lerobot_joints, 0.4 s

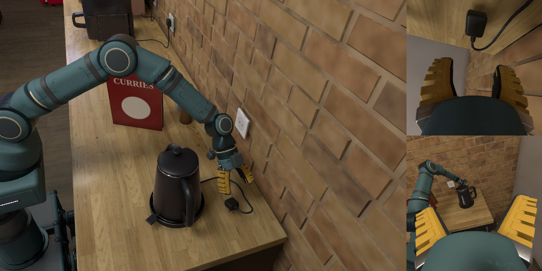R joints -14 -15 -13 132 71 66 65, 361 -78 480, 21 98 -7, 98 -21 -1, 87. L joints 71 34 7 79 41 34 86, 411 741 121, 63 10 -77, -13 99 2, 59. Torso joints 187. Camera 870 361 835, -66 35 -67, 41 91 7
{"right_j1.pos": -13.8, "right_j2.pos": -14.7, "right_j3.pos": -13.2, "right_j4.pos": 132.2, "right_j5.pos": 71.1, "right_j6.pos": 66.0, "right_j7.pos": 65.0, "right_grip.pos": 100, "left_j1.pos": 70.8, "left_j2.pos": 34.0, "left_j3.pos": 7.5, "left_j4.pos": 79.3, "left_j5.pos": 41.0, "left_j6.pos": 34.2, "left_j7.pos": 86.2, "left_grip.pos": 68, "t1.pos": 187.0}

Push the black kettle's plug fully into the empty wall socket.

{"right_j1.pos": -13.8, "right_j2.pos": -14.7, "right_j3.pos": -13.2, "right_j4.pos": 132.2, "right_j5.pos": 71.2, "right_j6.pos": 66.0, "right_j7.pos": 65.0, "right_grip.pos": 100, "left_j1.pos": 72.4, "left_j2.pos": 36.7, "left_j3.pos": 9.2, "left_j4.pos": 78.8, "left_j5.pos": 42.5, "left_j6.pos": 33.9, "left_j7.pos": 82.1, "left_grip.pos": 67, "t1.pos": 187.1}
